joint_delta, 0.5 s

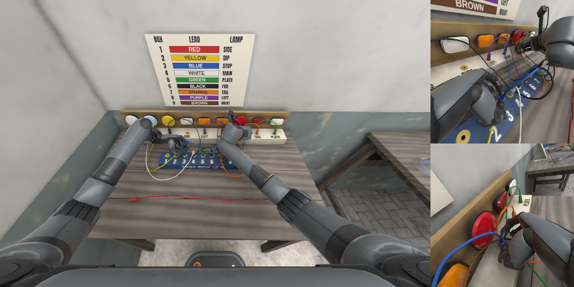R joints 34 10 -37 67 -20 -76 149, 720 -138 66, 70 18 -69, 10 -98 -16, 0, tips 14 36 107, 25 58 110, 6 45 63, -14 43 57. L joints 25 34 -16 84 84 -78 7, 559 151 70, -50 -56 -66, -84 51 21, 0, tips 14 -36 107, 25 -58 109, 6 -45 63, -14 -43 56. Torso joints 738. Base. Head 0 49. Camera 127 0 631, 66 0 -75, 0 -100 0

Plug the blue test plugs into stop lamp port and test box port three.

R504498499487503506502501t507521488i498479485m500500500r500500500 L505492494474498505485500t507479488i499519486m500500500r500500500 B500500500 E501500
